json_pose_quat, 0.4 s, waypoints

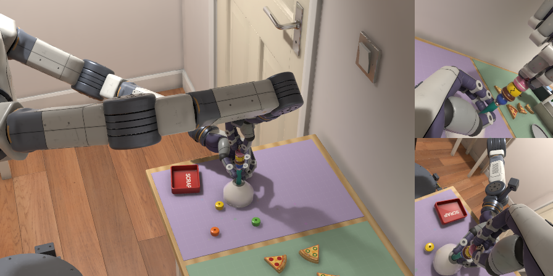R 600 -269 967, 0 0 -100, -38 93 0, 6, tips 16 34 124, 23 55 126, 6 55 125, -10 42 56, -22 42 51. L 603 -263 875, -20 -96 -21, -98 20 0, 6, tips 16 -35 125, 25 -56 126, 6 -57 125, -10 -43 56, -22 -42 51. Camera 179 -1392 1973, 23 74 -63, 95 -30 -1
{"right": {"position": [0.600, -0.269, 0.967], "rotation": [0.001, -0.194, 0.981, 0.002], "gripper": 0.006, "thumb": [0.016, 0.034, 0.124], "index": [0.023, 0.055, 0.126], "middle": [0.006, 0.055, 0.125], "ring": [-0.010, 0.042, 0.056], "little": [-0.022, 0.042, 0.051]}, "left": {"position": [0.603, -0.263, 0.875], "rotation": [0.487, 0.490, -0.603, 0.399], "gripper": 0.006, "thumb": [0.016, -0.035, 0.125], "index": [0.025, -0.056, 0.126], "middle": [0.006, -0.057, 0.125], "ring": [-0.010, -0.043, 0.056], "little": [-0.022, -0.042, 0.051]}}

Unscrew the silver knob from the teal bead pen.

{"right": {"position": [0.599, -0.270, 0.967], "rotation": [0.001, -0.222, 0.975, 0.001], "gripper": 0.000, "thumb": [0.015, 0.042, 0.121], "index": [0.023, 0.051, 0.124], "middle": [0.006, 0.052, 0.123], "ring": [-0.011, 0.043, 0.056], "little": [-0.022, 0.042, 0.050]}, "left": {"position": [0.602, -0.263, 0.876], "rotation": [0.487, 0.490, -0.603, 0.400], "gripper": 0.000, "thumb": [0.018, -0.054, 0.118], "index": [0.023, -0.046, 0.123], "middle": [0.006, -0.049, 0.122], "ring": [-0.011, -0.043, 0.056]}}
